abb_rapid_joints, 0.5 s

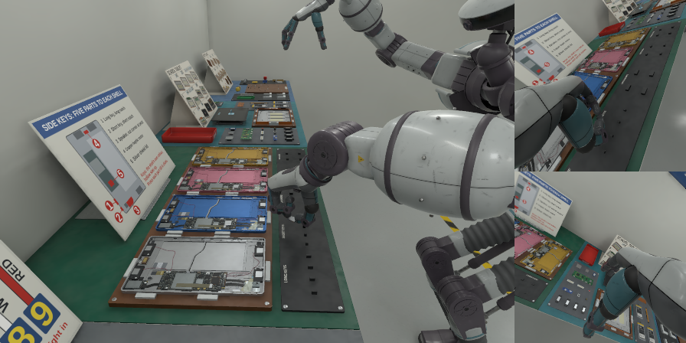R joints 141 75 -65 111 86 -95 35, 648 -419 360, 0 0 -100, 100 0 0, 119, tips 21 -14 152, 30 130 154, 6 130 155. L joints 142 75 -111 116 93 -45 7, 683 308 28, -5 -10 -99, -83 56 -2, 4, tips 24 -39 133, 27 -74 136, 9 -54 81. Torso joints 273. Base. Camera 693 970 444, 9 -91 -41, -100 -10 -1
T_ROB_R: MoveAbsJ [140.7,74.5,-64.9,111.2,85.6,-95.1,35.2], vmax, fine, tool0;
T_ROB_R: g_MoveTo 119.0;
T_ROB_R: Set_thumb [21.3,-13.6,151.9];
T_ROB_R: Set_index [29.9,129.6,153.6];
T_ROB_R: Set_middle [5.7,130.3,154.5];
T_ROB_L: MoveAbsJ [141.8,75.5,-110.8,116.2,92.6,-44.6,7.3], vmax, fine, tool0;
T_ROB_L: g_MoveTo 4.4;
T_ROB_L: Set_thumb [24.1,-39.2,132.9];
T_ROB_L: Set_index [26.7,-73.5,135.5];
T_ROB_L: Set_middle [9.0,-54.5,81.0];
Set_torso [273.0];
Set_base [0.0,0.0,0.0];

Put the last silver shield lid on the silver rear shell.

T_ROB_R: MoveAbsJ [140.9,74.4,-64.8,111.1,85.6,-95.2,35.2], vmax, fine, tool0;
T_ROB_L: MoveAbsJ [135.4,69.7,-104.0,92.0,121.8,-57.0,-40.9], vmax, fine, tool0;
T_ROB_L: g_MoveTo 0.1;
T_ROB_L: Set_thumb [24.8,-41.9,131.9];
T_ROB_L: Set_index [27.7,-70.8,133.6];
T_ROB_L: Set_middle [9.0,-54.5,80.9];
Set_torso [271.8];
Set_base [-0.1,0.0,0.0];
